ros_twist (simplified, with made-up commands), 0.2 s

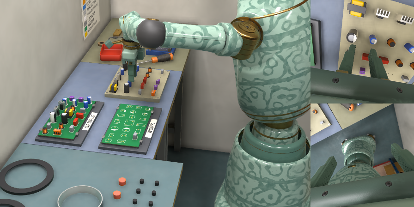R 402 -129 300, 0 0 -100, 0 -100 0, 110. L 521 228 57, -1 1 -100, 21 -98 -1, 28. Base. Camera -228 1787 953, 33 -80 -51, -92 -39 1

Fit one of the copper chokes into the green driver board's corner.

right_twist: {linear: {x: 0.000, y: 0.000, z: 0.000}, angular: {x: 0.00, y: 0.00, z: 0.00}}
right_gripper: {position: 0.110}
left_twist: {linear: {x: 0.074, y: -0.158, z: -0.028}, angular: {x: 0.00, y: 0.00, z: 0.00}}
left_gripper: {position: 0.028}
cmd_vel: {linear: {x: 0.000, y: 0.000}, angular: {z: 0.00}}
